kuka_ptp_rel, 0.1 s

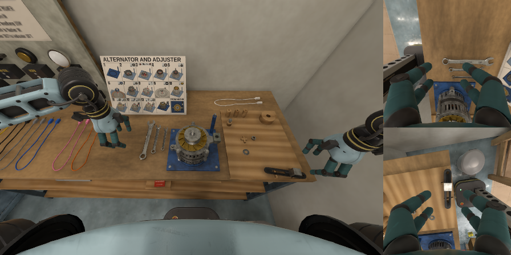R joints 99 112 -100 132 -93 91 29, 292 -421 144, 0 1 -100, -99 15 1, 57, tips 18 -37 131, 19 37 131, -19 37 131, -19 -36 131. L joints 108 72 -108 128 -86 86 54, 379 259 164, 0 0 -100, 100 0 0, 55, tips 19 35 132, 19 -36 131, -19 -35 131, -19 35 131. Torso joints 740. Base. Head 0 54. Camera 125 0 578, 58 0 -81, 0 -100 0

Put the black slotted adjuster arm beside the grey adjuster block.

R: PTP_REL {A1 -0.88, A2 -0.47, A3 -2.32, A4 -0.53, A5 -1.76, A6 -2.65, A7 0.22}
R: GRIP(57.1)
L: GRIP(54.6)
